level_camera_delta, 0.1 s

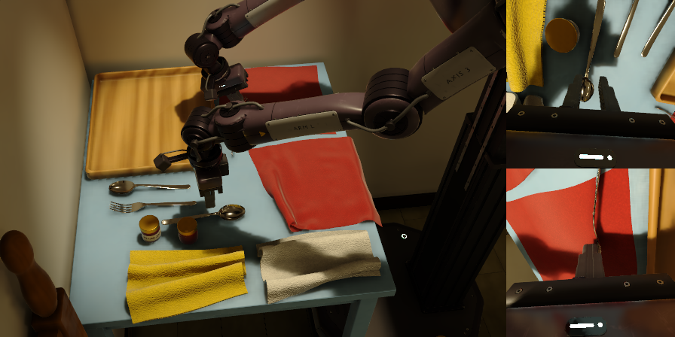R -29 1007 1097, 44 90 5, -90 44 4, 0. L -96 967 764, 0 100 0, -24 0 97, 24. Base. Camera 1039, 0 75 66, 100 0 0

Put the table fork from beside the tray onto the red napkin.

R490504498500500501503 L500500500 B500500500
